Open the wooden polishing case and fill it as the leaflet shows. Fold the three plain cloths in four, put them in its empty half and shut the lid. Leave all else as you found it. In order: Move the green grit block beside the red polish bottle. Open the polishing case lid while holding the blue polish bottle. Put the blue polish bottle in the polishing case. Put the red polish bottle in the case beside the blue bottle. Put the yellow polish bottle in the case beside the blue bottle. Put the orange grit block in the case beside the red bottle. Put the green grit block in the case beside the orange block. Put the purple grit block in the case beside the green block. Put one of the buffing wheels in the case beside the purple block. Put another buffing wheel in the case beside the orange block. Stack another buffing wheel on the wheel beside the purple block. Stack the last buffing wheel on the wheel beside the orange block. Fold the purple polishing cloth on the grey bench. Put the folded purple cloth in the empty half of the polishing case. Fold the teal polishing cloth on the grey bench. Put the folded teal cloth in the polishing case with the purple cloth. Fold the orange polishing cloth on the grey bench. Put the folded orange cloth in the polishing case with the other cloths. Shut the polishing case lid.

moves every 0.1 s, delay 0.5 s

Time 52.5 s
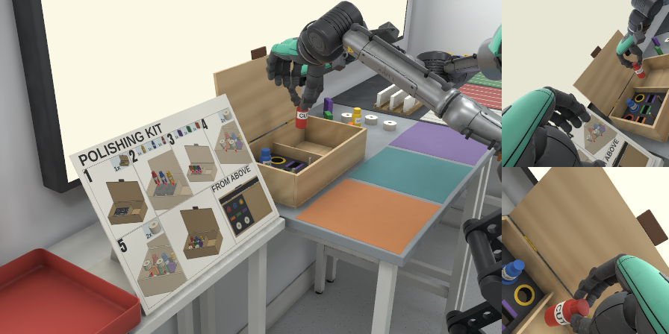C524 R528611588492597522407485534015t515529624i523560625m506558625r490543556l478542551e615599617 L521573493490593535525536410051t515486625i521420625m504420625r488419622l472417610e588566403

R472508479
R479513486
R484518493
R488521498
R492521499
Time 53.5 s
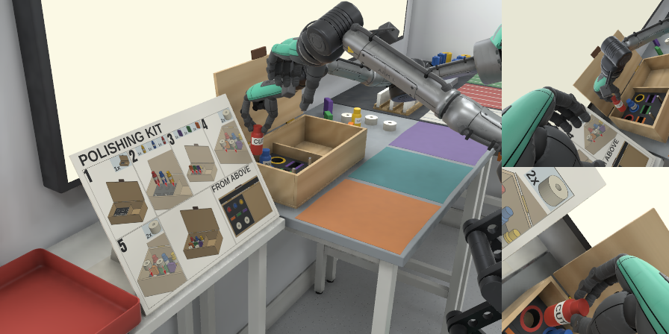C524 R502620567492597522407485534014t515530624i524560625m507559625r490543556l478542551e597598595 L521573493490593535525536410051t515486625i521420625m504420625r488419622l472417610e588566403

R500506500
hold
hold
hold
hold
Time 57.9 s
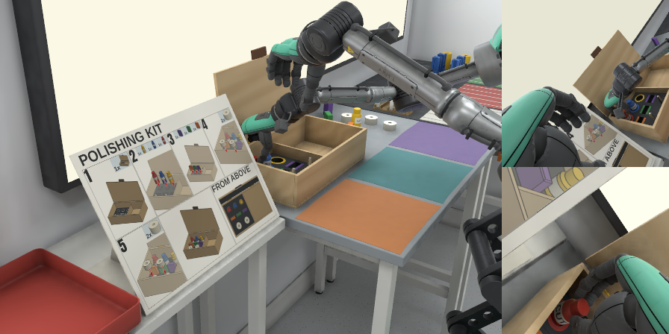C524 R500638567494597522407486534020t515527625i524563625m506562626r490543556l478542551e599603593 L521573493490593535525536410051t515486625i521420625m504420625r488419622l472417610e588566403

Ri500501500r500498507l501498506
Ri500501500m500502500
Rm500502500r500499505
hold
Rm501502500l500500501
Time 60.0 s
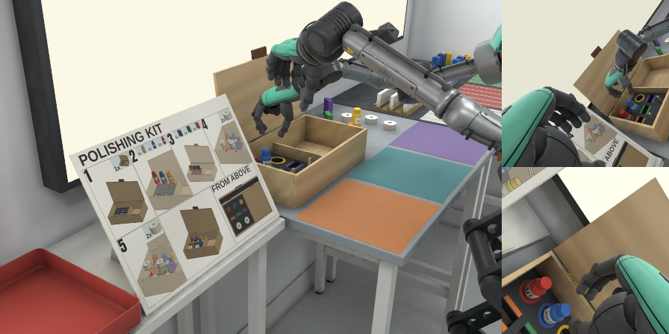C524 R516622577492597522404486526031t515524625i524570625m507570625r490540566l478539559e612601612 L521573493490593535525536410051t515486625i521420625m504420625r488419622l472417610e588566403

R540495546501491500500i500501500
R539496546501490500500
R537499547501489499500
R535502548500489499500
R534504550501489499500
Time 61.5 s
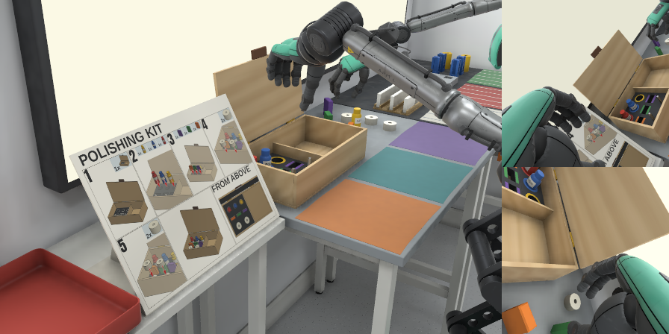C524 R573622650482596520405487472037t515521624i524573625m507573625r490540566l478539559e682552633 L521573493490593535525536410051t515486625i521420625m504420625r488419622l472417610e588566403

R508512511
hold
R501502502
hold
hold
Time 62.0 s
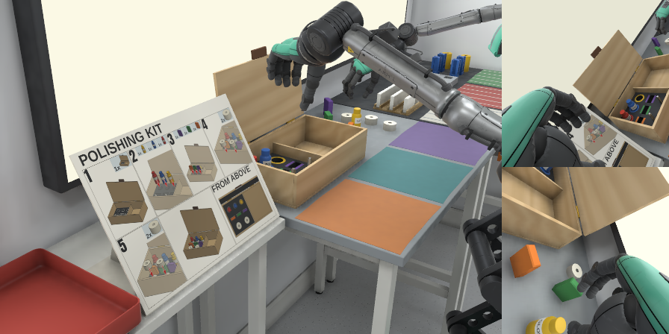C524 R582629663480596519407488466037t515521624i524573625m507573625r490540566l478539559e685557633 L521573493490593535525536410051t515486625i521420625m504420625r488419622l472417610e588566403

hold
R500502500
R499505500t500501500i500499500
R499509500
R498511501i499500500
R498512501i500499500m500499500
R499512500t500501500i500501500m499500500
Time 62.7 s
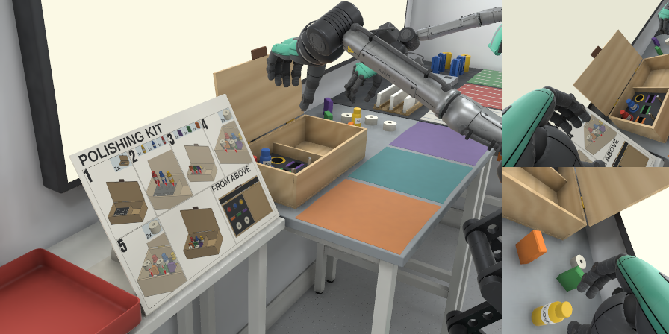C524 R583631665481596519407488466037t515521624i524573625m507573625r490540566l478539559e685558633 L521573493490593535525536410051t515486625i521420625m504420625r488419622l472417610e588566403

R500510500t500505499i500498500m500498500r500500499l500501499
R500508500t500501500i500499500m500499500r500500501l501500500
R500506500t500504500i500498500m500498500r500500499
R500505500t500498500m500499500r500500501
hold
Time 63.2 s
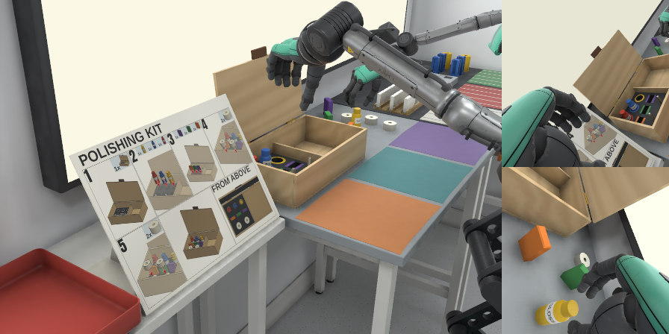C524 R582636665481596519407488466036t515522624i524572625m507572625r490540566l478539559e683560634 L521573493490593535525536410051t515486625i521420625m504420625r488419622l472417610e588566403

hold
Rm500501500
Rt500504500i500495500m500495500
hold
hold
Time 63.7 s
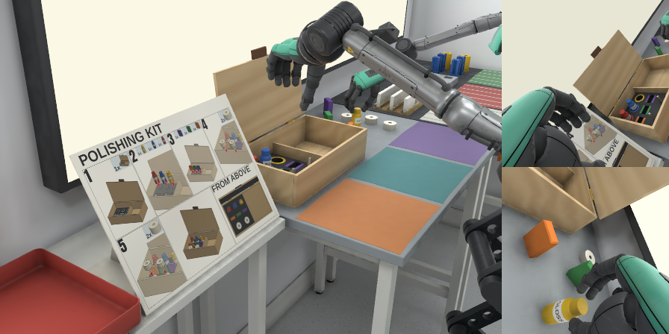C524 R582640665481596519407488466031t515524624i524571625m506570625r490540566l479539559e682561635 L521573493490593535525536410051t515486625i521420625m504420625r488419622l472417610e588566403

Rt500504500i500495500m500495500
Ri500495500m500495500
Rt500503500m500495500
Rt500504500i500495500m500495500
Rt500499500i500495500m500495500
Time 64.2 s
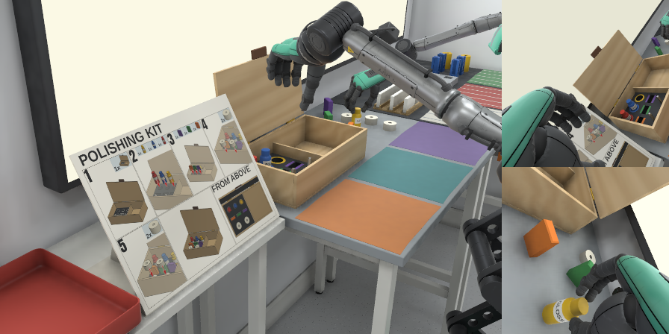C524 R582640665481596519407488466025t515526624i524566625m506566625r490540566l479539560e682561635 L521573493490593535525536410051t515486625i521420625m504420625r488419622l472417610e588566403

Rt500501500i500499500m500499500
Rt500507499i499498499m500498499r500500499
Rt501514497i499497499m500497498r500500497l500500498
Rt501516496i499494498m499494497l501500497
Rt501514496r500500497
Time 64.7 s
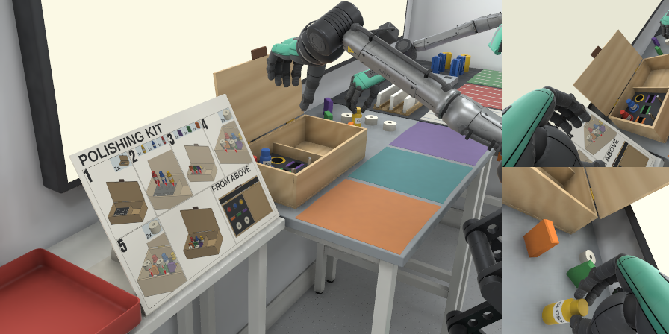C524 R582640665481596519407488466017t515527625i524559626m506559626r490540566l479539560e682561635 L521573493490593535525536410051t515486625i521420625m504420625r488419622l472417610e588566403

Rt501514496i499491497m499491496r500500497l501501497
Rr500500497
Rr500500497l500500498
Rt501515496m500492497r500500497l500500498
R500499500
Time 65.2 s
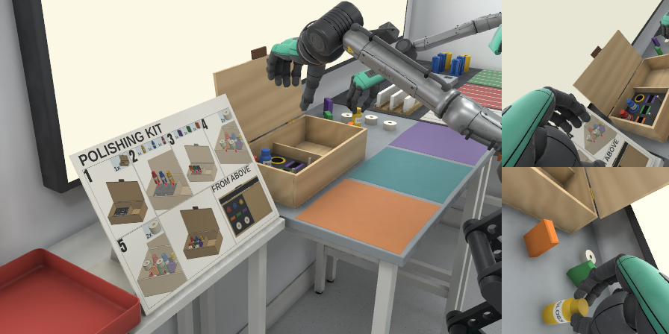C524 R582640665481596519407488466015t515531624i524560626m506560625r490540563l479539557e682561635 L521573493490593535525536410051t515486625i521420625m504420625r488419622l472417610e588566403

R500495500r500501497l500501498
R500489500
R500481500
R500476499t502515495r500501499l500501499
R499472498
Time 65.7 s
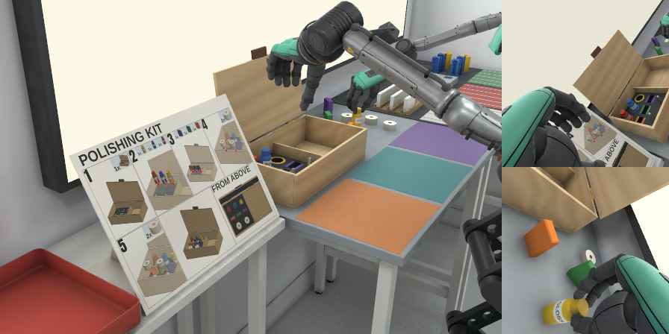C524 R582640665481596519407488466014t515530624i524559625m506559625r490540559l479539554e682561635 L521573493490593535525536410051t515486625i521420625m504420625r488419622l472417610e588566403

R496471494
R489469489r499501499l500501499
R483468481
R478467477
R476468474
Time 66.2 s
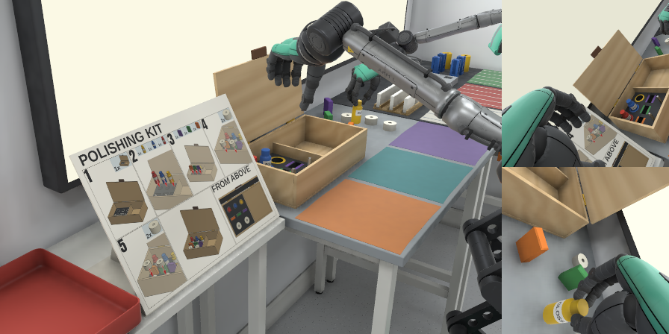C524 R582631665481596519407488466014t515530624i524559625m506559625r490541557l478541552e684558633 L521573493490593535525536410051t515486625i521420625m504420625r488419622l472417610e588566403

R472475469
R469485463
R466494458
R465498456
R464499455
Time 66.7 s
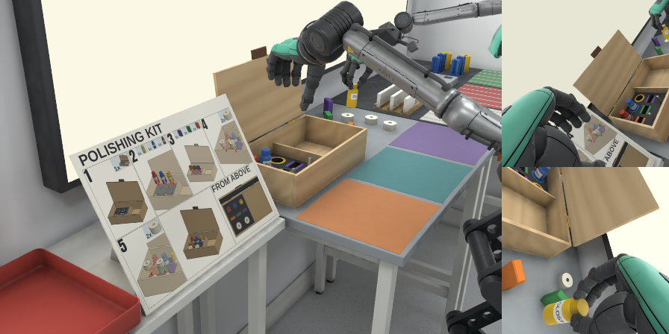C524 R572614655481596519407488466014t515530624i524559625m506559625r490542556l478542551e683555633 L521573493490593535525536410051t515486625i521420625m504420625r488419622l472417610e588566403

R464499455
R464500455
R464500456
R463499456
R464499456
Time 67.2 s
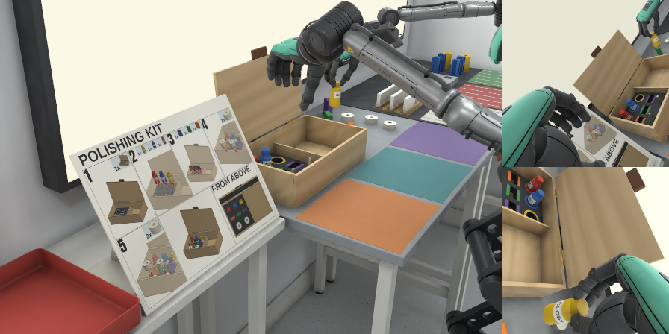C524 R557611636481596519407488466014t515530624i524559625m506559625r490542556l478542551e671562637 L521573493490593535525536410051t515486625i521420625m504420625r488419622l472417610e588566403

R466501457
R468504460
R471507464
R473508467
R475510470
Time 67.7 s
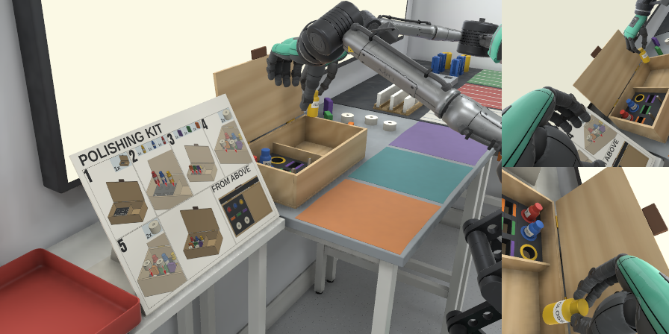C524 R537612612481596519407488466014t515530624i524559625m506559625r490542556l478542551e649583637 L521573493490593535525536410051t515486625i521420625m504420625r488419622l472417610e588566403

R477511472
R482515479
R488518487
R494520494
R497519497
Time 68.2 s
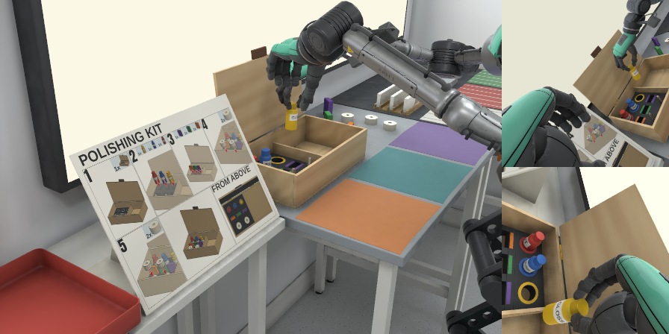C524 R524615596481596519407488466014t515530624i524559625m506559625r490542556l478542551e629593629 L521573493490593535525536410051t515486625i521420625m504420625r488419622l472417610e588566403

R498516499
R499515499
R500511500
R500508500
R500504501
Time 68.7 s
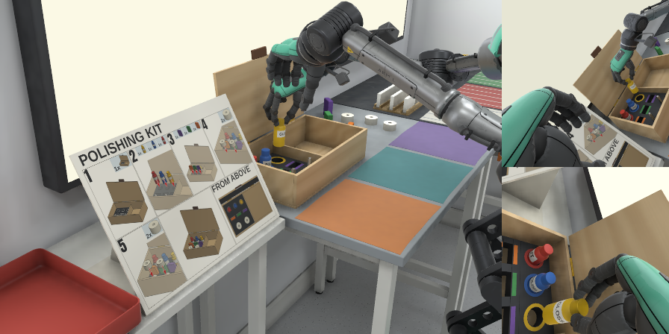C524 R518624590481596519407488466014t515530624i524559625m506559625r490542556l478542551e624598624 L521573493490593535525536410051t515486625i521420625m504420625r488419622l472417610e588566403

hold
hold
R501499500
hold
hold
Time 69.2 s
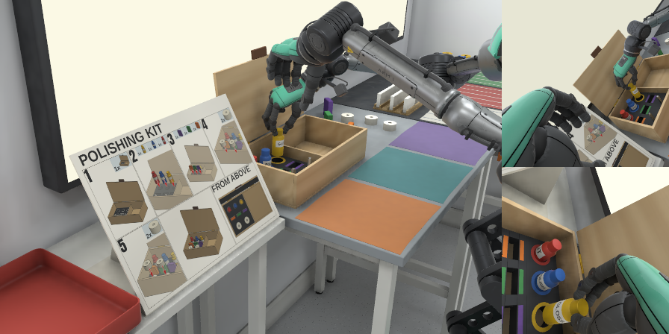C524 R517629589481596519407488466014t515530624i524559625m506559625r490542556l478542551e625600623 L521573493490593535525536410051t515486625i521420625m504420625r488419622l472417610e588566403

R500501500500501499500
R499503500501501499500
R499504499501500498500i497491497m500493497r500501499
R499504500
R499504500
R500505500
R500505499
R500505500
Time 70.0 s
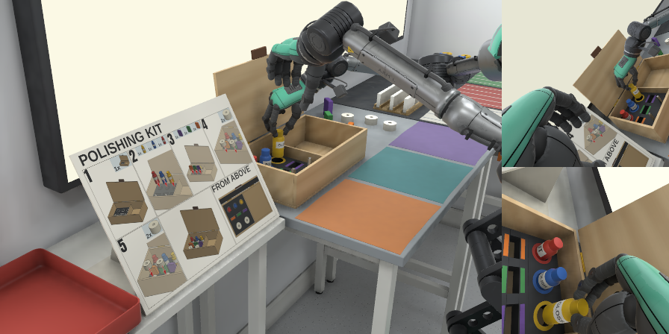C524 R517630590482596520406489467014t515530624i524559625m506559625r490542556l478542551e624600623 L521573493490593535525536410051t515486625i521420625m504420625r488419622l472417610e588566403

R500505500
R500506500
R500506500
R500506500
R500507500
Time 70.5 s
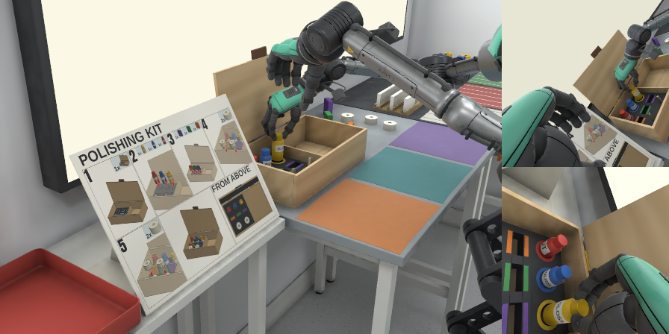C524 R517633590483596520406490466014t515530624i523559625m506559625r490543556l478542551e624601622 L521573493490593535525536410051t515486625i521420625m504420625r488419622l472417610e588566403

R501507500
R501505500
R501503500
hold
hold
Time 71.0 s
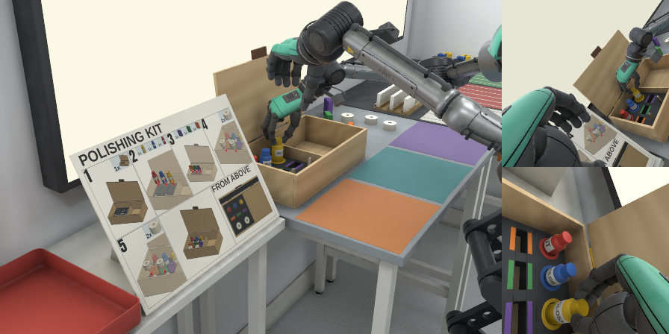C524 R517636590483596520406490466014t515530624i523559625m506559625r490543556l478542551e624602622 L521573493490593535525536410051t515486625i521420625m504420625r488419622l472417610e588566403

hold
Rt501512497i499494498m500495498
R500499500t500504499i500498499m500498499
Rt500499500i500501500m500501500
Rt500499500i500501500m500501500
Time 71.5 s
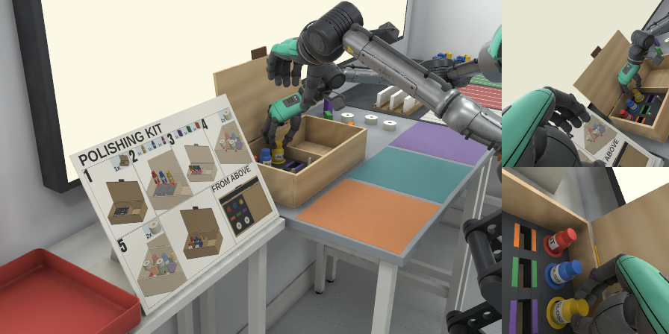C524 R517638590483596520406490466014t515530624i523559625m506559625r490543556l478542551e625602622 L521573493490593535525536410051t515486625i521420625m504420625r488419622l472417610e588566403

Rt500498500i500502500m500502500
Rt500498500i500502500m500502500
Rt500496500i499504500m500504500
Rt500497500
Rt500499500i500502500
Rt500501500i501502500m500503500r500499504l500499503
Rt500502500
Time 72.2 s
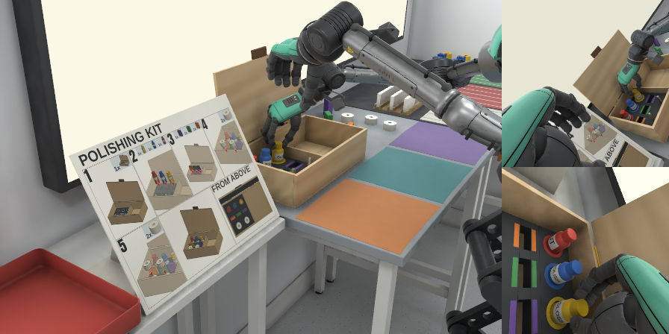C524 R517638590483596520406490466019t515527625i523562626m506561626r490543556l478542551e625602622 L521573493490593535525536410051t515486625i521420625m504420625r488419622l472417610e588566403

Rr500498507l501498506
Rl500499503
Rr500500504l500500503
Rr500500502l500500502
Rr500500502
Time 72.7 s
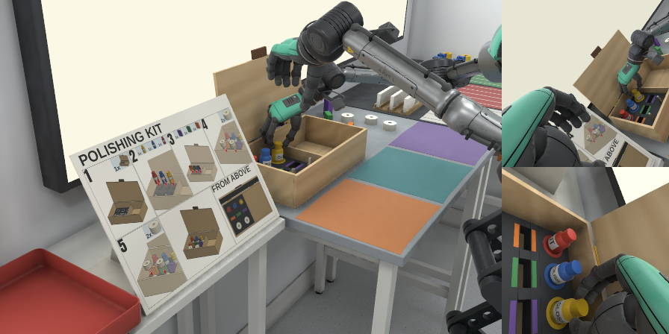C524 R517638590483596520406490466026t515526625i523566626m506566626r490542558l478541553e625602622 L521573493490593535525536410051t515486625i521420625m504420625r488419622l472417610e588566403

R500498500e499496501
R500495500r500500502l501500501
R501491500
R502488499r500499501
R505483499t500499500i500501500m500501500l500499501
R509478500
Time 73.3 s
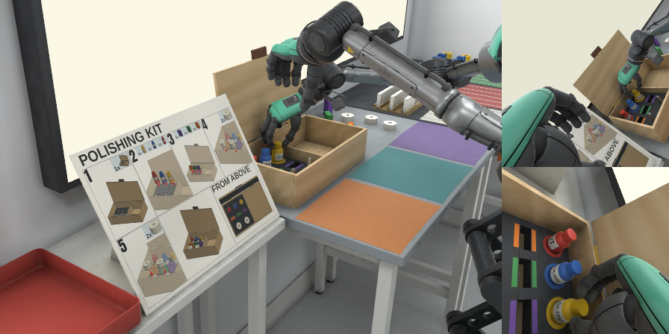C524 R517638590483596520406490466025t515526625i523566626m506567626r490541564l478540558e625602622 L521573493490593535525536410051t515486625i521420625m504420625r488419622l472417610e588566403

R516476504500501499500t500498500i500503500m500502500
R521476510499504499500i500502500
R528481519497508498500t500498500i500502500m500502500
R534488528496513498500
R538493535495516498500i500501500
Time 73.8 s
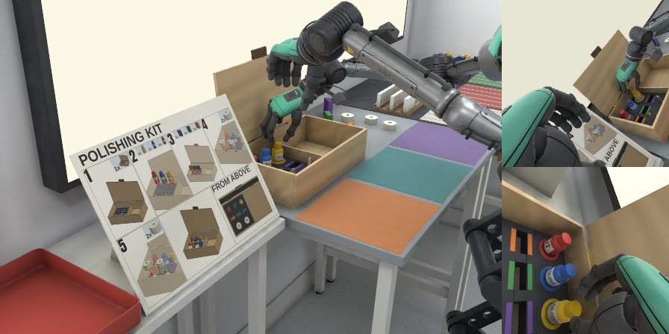C524 R519631589483596520406490466026t515526625i524567626m506568626r490540566l478539559e625599624 L521573493490593535525536410051t515486625i521420625m504420625r488419622l472417610e588566403

R539495538494517497500t500499500i500501500m500501500
R539495538493517497500t500498500i500502500m500501500
R539495538494517497500
R539496538494517497500m500502500
R538496538494517497500i500501500
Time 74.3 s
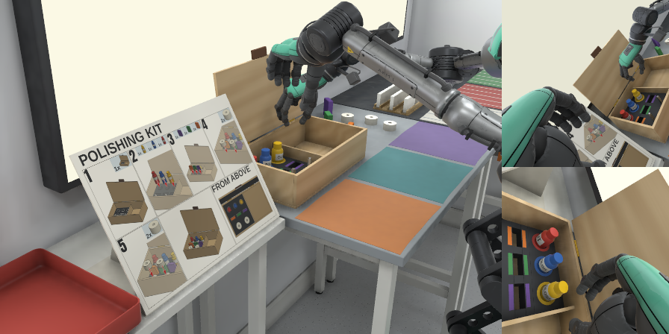C524 R533623600488598518402491482031t515524625i524570626m506570626r490540566l478539559e638593632 L521573493490593535525536410051t515486625i521420625m504420625r488419622l472417610e588566403

R536500537494516497500
R534506536494514498500
R532511534495511498500e529456494
R530513533495510499500e525465492
R524516527496508499500e516476493
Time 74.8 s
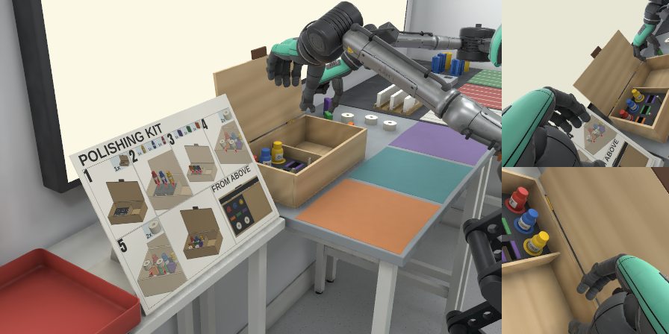C524 R551621616495599510401494509034t515522624i524571626m506572626r490540566l478539559e660576639 L521573493490593535525536410051t515486625i521420625m504420625r488419622l472417610e588566403

R517519520e509487496
R510520512
R505516509
R504512505
hold
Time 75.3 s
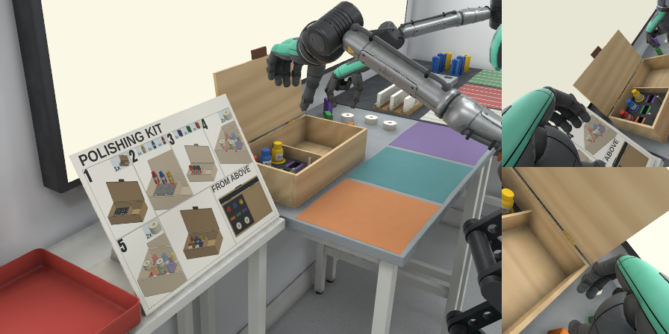C524 R567625633499600501405499530035t515522624i524572626m506572626r490540566l478539559e674556636 L521573493490593535525536410051t515486625i521420625m504420625r488419622l472417610e588566403

hold
hold
R500502500m500499500
R500506500i500499500
R500511499
